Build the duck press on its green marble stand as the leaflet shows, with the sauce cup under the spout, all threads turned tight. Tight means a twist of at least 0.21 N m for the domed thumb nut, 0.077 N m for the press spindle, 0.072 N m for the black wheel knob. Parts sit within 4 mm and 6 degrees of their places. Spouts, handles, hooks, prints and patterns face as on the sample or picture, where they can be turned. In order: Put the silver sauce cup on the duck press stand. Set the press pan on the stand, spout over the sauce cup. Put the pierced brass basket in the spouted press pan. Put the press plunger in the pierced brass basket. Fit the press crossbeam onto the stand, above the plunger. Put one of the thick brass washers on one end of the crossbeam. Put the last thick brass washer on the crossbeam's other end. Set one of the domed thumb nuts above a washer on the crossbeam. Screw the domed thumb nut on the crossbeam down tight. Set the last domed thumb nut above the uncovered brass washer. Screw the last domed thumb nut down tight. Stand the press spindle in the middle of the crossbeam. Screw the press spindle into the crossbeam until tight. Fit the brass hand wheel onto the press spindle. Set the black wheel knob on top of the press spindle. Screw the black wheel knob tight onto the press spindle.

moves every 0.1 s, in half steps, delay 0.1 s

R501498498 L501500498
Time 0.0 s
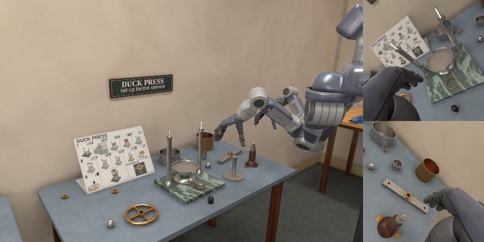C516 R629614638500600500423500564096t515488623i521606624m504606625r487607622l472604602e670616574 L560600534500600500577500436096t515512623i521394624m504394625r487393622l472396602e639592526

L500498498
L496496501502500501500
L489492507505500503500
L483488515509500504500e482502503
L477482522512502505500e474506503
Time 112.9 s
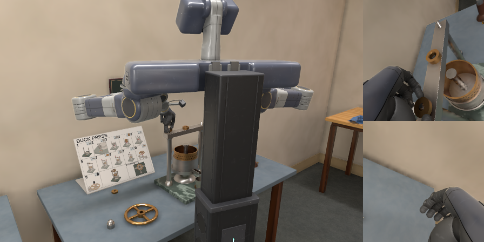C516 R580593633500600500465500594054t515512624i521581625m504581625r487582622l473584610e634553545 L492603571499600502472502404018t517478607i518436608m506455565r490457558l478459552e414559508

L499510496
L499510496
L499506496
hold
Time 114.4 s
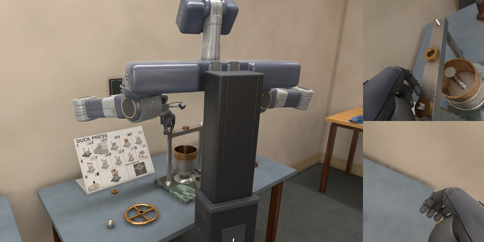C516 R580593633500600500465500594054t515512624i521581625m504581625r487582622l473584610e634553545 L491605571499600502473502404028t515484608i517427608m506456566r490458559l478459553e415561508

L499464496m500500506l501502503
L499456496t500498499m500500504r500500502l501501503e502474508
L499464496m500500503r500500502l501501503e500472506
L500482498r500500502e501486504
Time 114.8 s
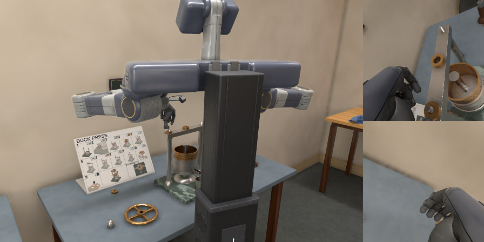C516 R580593633500600500465500594054t515512624i521581625m504581625r487582622l473584610e634553545 L491598571499600503473502404028t516483607i516423607m506456572r490459563l479461557e414557508

hold
Lr500501501
hold
L499500496
L497498497500498500500
L487488497500490500500
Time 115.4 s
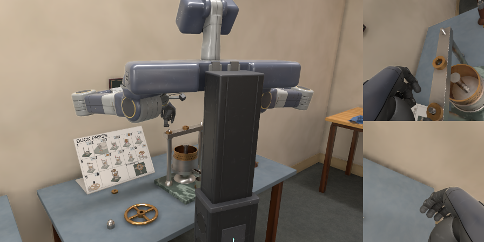C516 R580593633500600500465500594054t515512624i521581625m504581625r487582622l473584610e634553545 L492596571499600502473502404028t516483607i516423607m506456574r490460566l479461559e414555509

L475482498500482500500
L449502488500480500500
L428530475500484498500
L416550472500486498500
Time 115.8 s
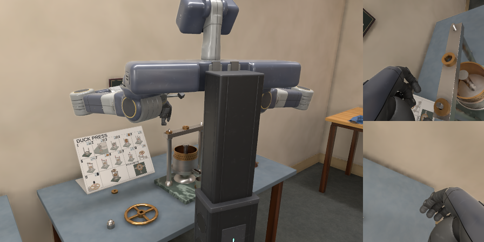C516 R580593633500600500465500594054t515512624i521581625m504581625r487582622l473584610e634553545 L486595570499600502483502401028t516483607i516423607m506456574r490460566l479461559e412555506

L416562472500488500500e465536420
L422572479498490500500e472536425
L430578485498490500500e482538430
L435580490500490500500
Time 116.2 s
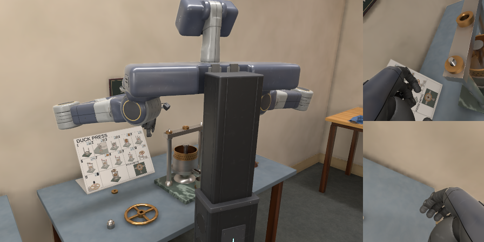C516 R579593633500600500465500594054t515512624i521581625m504581625r487582622l473584610e634554545 L468608565500600501493501400028t516483607i516423607m506456574r490460566l479461559e405564488

L438584491500492500500
L438586491500492500500
L438586491500490500500e505534453
L438586491500490500500e507528461
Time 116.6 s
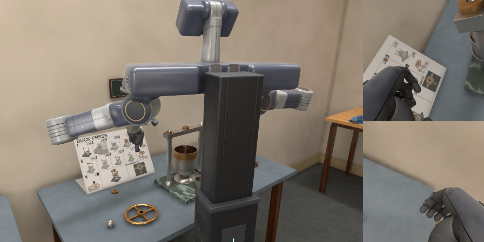C516 R580593633500600500465500594054t515512624i521581625m504581625r487582622l473584610e634554545 L455625563500600501499501400028t516483607i516423607m506456574r490460566l479461559e404573474

L438586493500492500500
L438586493500492500500
L438586491500490500500
L438586491500490500500e513526484
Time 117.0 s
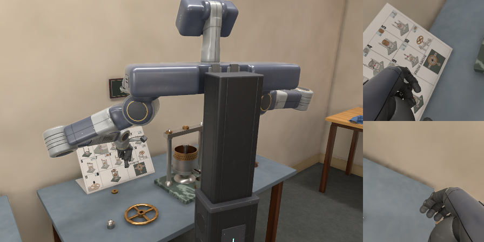C516 R580593633500600500465500594054t515512624i521581625m504581625r487582622l473584610e634554545 L442644561500600500506500400028t516483607i516423607m506456574r490460566l479461559e406580466

L440584493500490500500e513522495
L449576493500492502500e512522499
L459564494500494502500e511522503
L474546496500496500500
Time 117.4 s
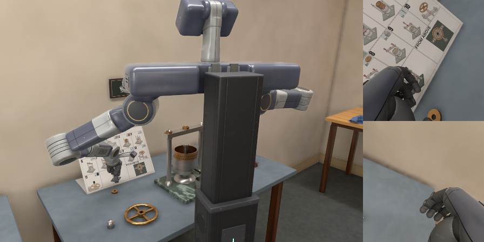C516 R579593633500600500465500594054t515512624i521581625m504581625r487582622l473584610e634554545 L427666560500600500514500401028t516483607i516423607m506456574r490460566l479461559e409585464

L487532497
L495516497
hold
hold
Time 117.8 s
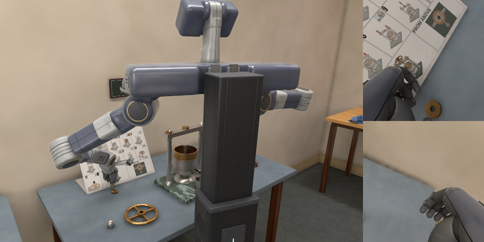C516 R580593633500600500465500594054t515512624i521581625m504581625r487582622l473584610e634554545 L423673559500600500515500401028t516483607i516423607m506456574r490460566l479461559e411588464

hold
hold
L502498500
L502498501
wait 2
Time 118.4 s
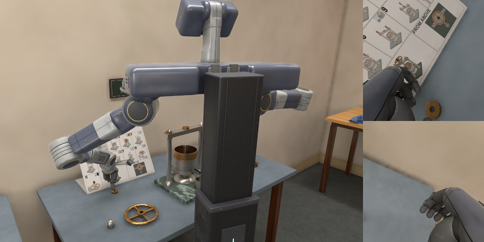C516 R580593633500600500465500594054t515512624i521581625m504581625r487582622l473584610e634554545 L423673559500600500515500401028t516483607i516423607m506456574r490460566l479461559e411588464

hold
L499512496
L499524496
L501530498
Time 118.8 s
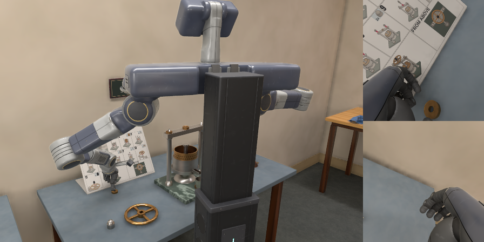C516 R580593633500600500465500594054t515512624i521581625m504581625r487582622l473584610e634554545 L423675559500600500515500401028t516483607i516423607m506456574r490460566l479461559e411588465

L500532498
L500526498
L500518498
L501508498
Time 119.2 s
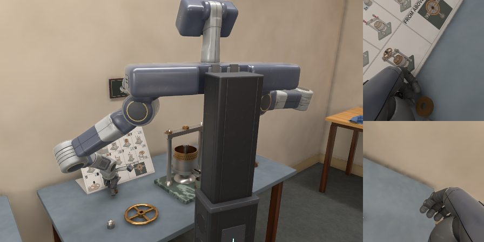C516 R580593633500600500465500594054t515512624i521581625m504581625r487582622l473584610e634554545 L423682559500600500515500401028t516483607i516423607m506456574r490460566l479461559e413592466

L501502498
hold
hold
Lt501495499i500504500
Li500505500
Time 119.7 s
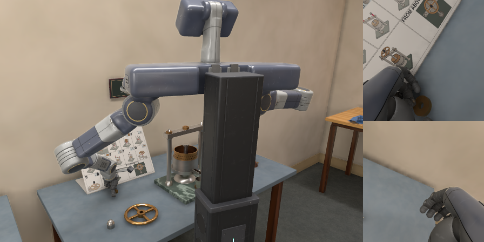C516 R580593633500600500465500594054t515512624i521581625m504581625r487582622l473584610e634554545 L423682559500600500515500401028t516483607i516423607m506456574r490460566l479461559e414593466

Lt501495500
Li500505500
Li500505500
Lt500499500i501505500
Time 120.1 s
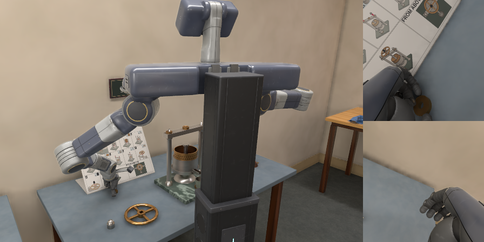C516 R580593633500600500465500594054t515512624i521581625m504581625r487582622l473584610e634554545 L423682559500600500515500401019t517477607i517430607m506456574r490460566l479461559e414593466

Lt499504500i500505501
Li500505501
L500500498t500498499i500501499
L500502498t501493499i501502498m500500497r500499498l500499498
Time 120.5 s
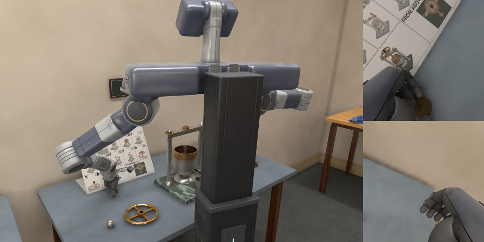C516 R580593633500600500465500594054t515512624i521581625m504581625r487582622l473584610e634554545 L423682559500600500515500401020t516480607i517435608m506456574r490460566l479461559e414593466

L500504498r500500497l501500497
Li500503499m500500497r500500497l501500497
L501504498m500500497r500500497l500500498
Lm500500497r500500497l500500498
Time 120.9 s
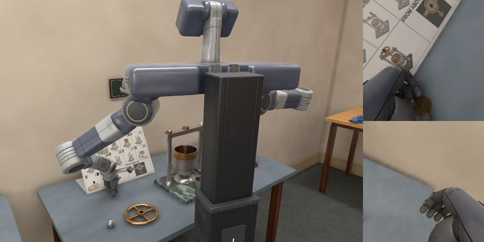C516 R580593633500600500465500594054t515512624i521581625m504581625r487582622l473584610e634554545 L423683559500600500515500401016t517476606i517433607m506456571r490460563l479461556e414593466

Lm500500497r500500497l500500498
hold
Lt499498499m500500497r500499498l500499498
hold
hold
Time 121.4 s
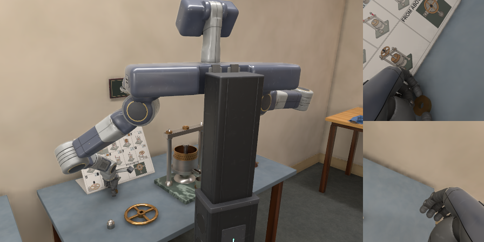C516 R580593633500600500465500594054t515512624i521581625m504581625r487582622l473584610e633554545 L423683559500600500515500401016t517475606i517433607m506456567r490460560l479461554e414593466

L500480500m500499499r499499499l500499499
L505458503
L518434512
L532418519500504500500
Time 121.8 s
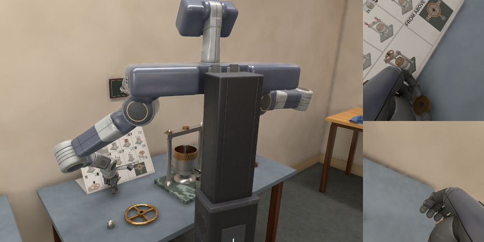C516 R579593633500600500465500594054t515512624i521581625m504581625r487582622l473584610e633554545 L424678560500600500515500401016t517475606i517433608m506455565r490458558l478459552e413591465

L541408523500506502500
L547404523500508500500e479464524
L549404522500508500500e479458532
L549404522500508500500e482458536
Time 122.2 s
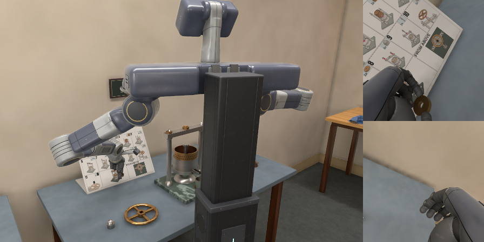C516 R580593633500600500465500594054t515512624i521581625m504581625r487582622l473584610e634554545 L432659565500600500511500401016t517475606i517433608m506455565r490458558l478459552e409585468

L549404522500508500500e485460539
L549404521500508500500e486458543
L549404521500508500500e489456546
L549406522500508500500e494454551
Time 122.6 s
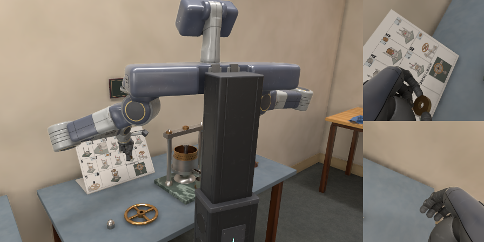C516 R580593633500600500465500594054t515512624i521581625m504581625r487582622l473584610e634554545 L443638570499600500505500400016t517475606i517433608m506455565r490458558l478459552e406576476

L549406522500508498500e499452552
L549404521500508498500e501450551
L549404521500508500500e506450554
L551408522500508500500e513450559
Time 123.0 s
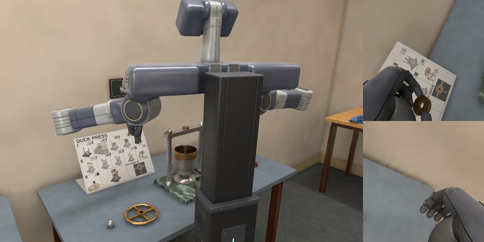C516 R580593633500600500465500594054t515512624i521581625m504581625r487582622l473584610e634554545 L454616576500600500499500400016t517475606i517433608m506455565r490458558l478459552e405565487

L560414524500506500500e520454563
L571424527502504500500e533458572
L582444531e543462578
L593464532500502500500e554474581
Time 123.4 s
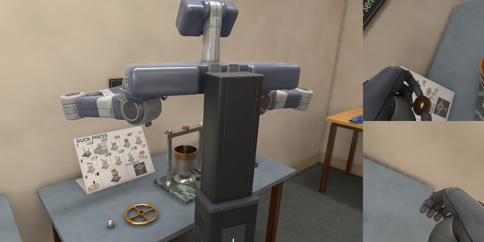C516 R580593633500600500465500594054t515512624i521581625m504581625r487582622l473584610e634554545 L467598582500600500494500400016t517475606i517433608m506455565r490458558l478459552e409555501

L600480534500500500500e564486581
L602494534e571488577
L601500532500498500500e576490569
L601498532502496500500e585496565
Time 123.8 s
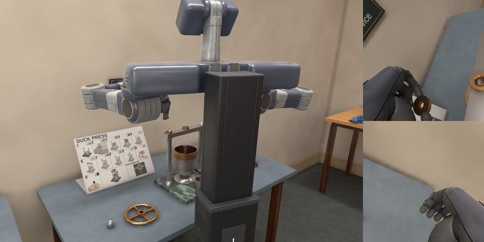C516 R580593633500600500465500594054t515512624i521581625m504581625r487582622l473584610e634554545 L489593590499600500494500400016t517475606i517433608m506455565r490458558l478459552e423550519

L601498532502496500500e592494559
L601502532e596496552
L601500532502498500500e598494543
L599504530e600498534
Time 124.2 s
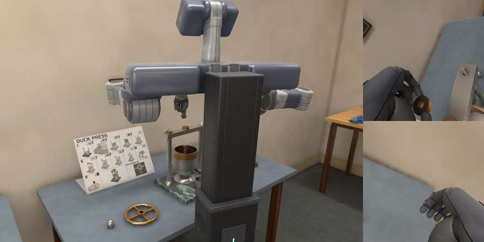C516 R580593633500600500465500594054t515512624i521581625m504581625r487582622l473584610e634554545 L512593599499600500496500400016t517475606i517433608m506455565r490458558l478459552e443548532

L585510526502498500500e591506524
L567518520e576512516
L535526509e543512507
L508528500
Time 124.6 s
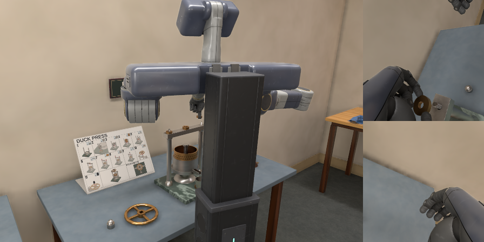C516 R580593633500600500465500594054t515512624i521581625m504581625r487582622l473584610e634554545 L530595605499600500498500400016t517475606i517433608m506455565r490458558l478459552e462549538

L495516497
L495504497
L497498497500498500500
hold
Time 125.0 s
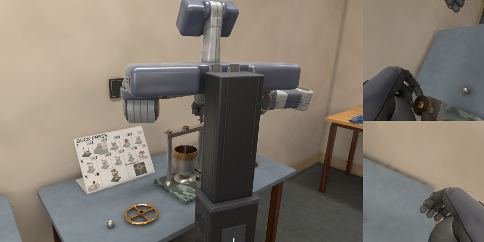C516 R579593633500600500465500594054t515512624i521581625m504581625r487582622l473584610e634554545 L532600606500600501498501400016t517475606i517433608m506455565r490458558l478459552e463551539

hold
L500498498
hold
L497502497
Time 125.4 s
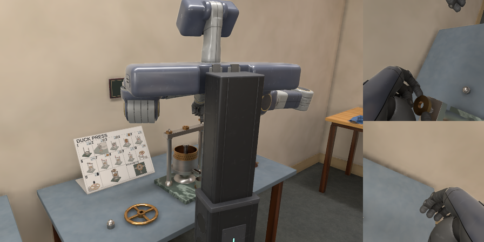C516 R580593633500600500465500594054t515512624i521581625m504581625r487582622l473584610e634554545 L533600606500600500499500400016t517475606i517433608m506455565r490458558l478459552e464551539

L497506495503500497500
L498508492
L499508494504500499500
L499510496
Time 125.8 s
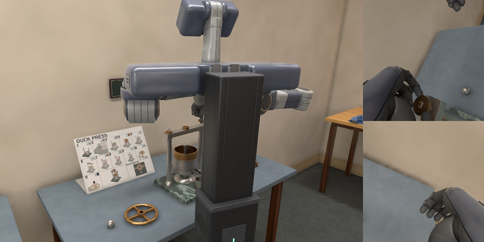C516 R580593633500600500465500594054t515512624i521581625m504581625r487582622l473584610e634554545 L532601606501600502499502400016t517475606i517433608m506455565r490458558l478459552e463552538

L499510496
L499510496
L499510496
L497508497
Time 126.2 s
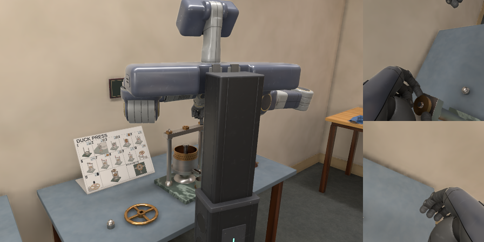C516 R580593633500600500465500594054t515512624i521581625m504581625r487582622l473584610e634554545 L533604606501600503499503400016t517475606i517433608m506455565r490458558l478459552e462553538

L497508497
L500508498
L500506498
hold
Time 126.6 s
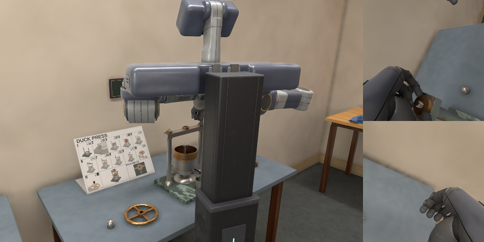C516 R580593633500600500465500594054t515512624i521581625m504581625r487582622l473584610e634554545 L532606606501600503499503400016t517475606i517433608m506455565r490458558l478459552e462554538

hold
L499502496i501503499
L499500496t500499500i500501500
Lt500502500i500499500
L499498496t500503500i500497500
Lt499505501i499496500
